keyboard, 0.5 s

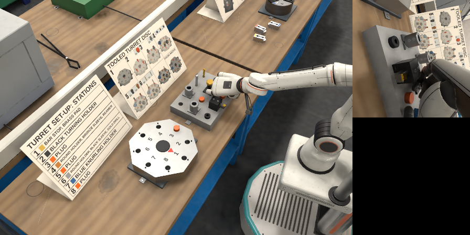R 216 1172 1075, 11 83 54, -98 -1 20, 24, tips 23 35 155, 24 99 156, 9 62 105, -14 57 94, -30 55 85. Base. Camera 1223, 0 78 62, 100 1 0

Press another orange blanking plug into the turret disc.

> x9 thumb 1 7 0 index 1 -7 0
